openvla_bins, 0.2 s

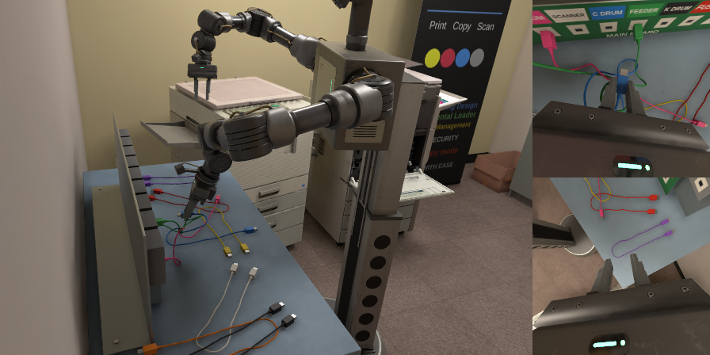R -251 -316 1663, -5 99 10, -100 -4 -6, 32. L -242 107 1306, -48 80 36, -5 -43 90, 17. Base. Camera 789, 6 -90 -43

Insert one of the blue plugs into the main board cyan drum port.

128 128 128 128 128 128 74 110 150 129 128 87 126 0 128 128 128
